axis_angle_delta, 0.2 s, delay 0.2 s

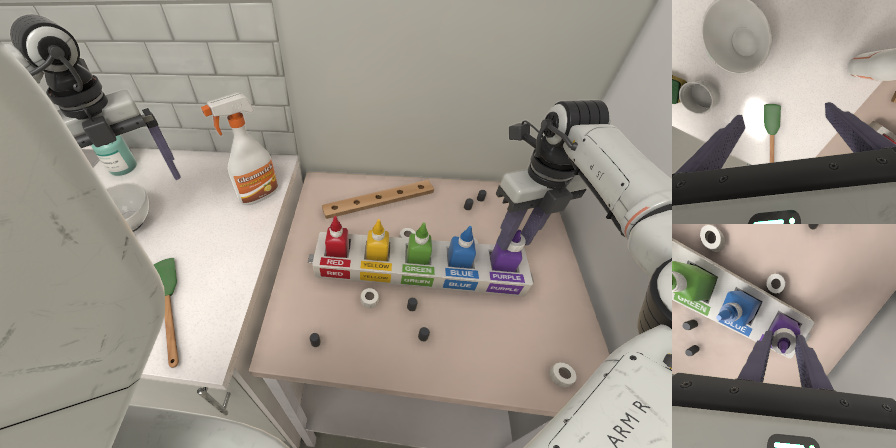R 560 -453 978, 0 0 -100, 34 -94 0, 37. L 537 262 1098, 0 0 -100, 64 -76 0, 128. Base. Camera 98 -192 1538, 64 12 -76, 12 -99 -6

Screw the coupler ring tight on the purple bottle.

right rotation: -0.03 -0.01 -1.00 0.9; gripper: 4.8
left position: 0.0 0.0 0.0
base: 0.0 0.0 0.0
